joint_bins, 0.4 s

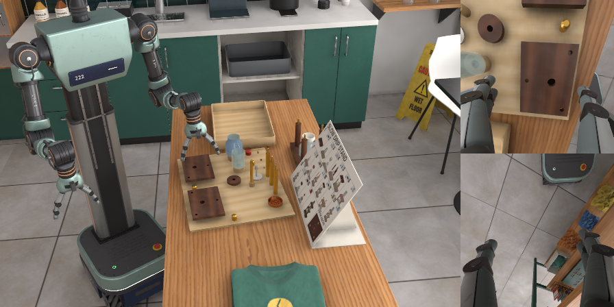R joints 10 8 104 8 -114 -88, 457 -275 116, 0 0 -100, 0 100 0, 126, tips 0 -75 146, 12 74 147, -12 74 147. L joints -5 9 118 8 -103 71, 411 271 101, 16 2 -99, -39 -92 -8, 126, tips 0 76 146, 12 -74 146, -12 -74 147. Torso joints 809. Base. Camera 1926 -552 1230, -70 45 -55, 56 83 -4

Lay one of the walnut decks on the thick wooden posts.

127 128 129 128 128 128 255 128 128 128 128 128 128 128 128 128 137 115 99 118 120 120 255 128 128 128 128 128 128 128 128 128 128 128 128 128
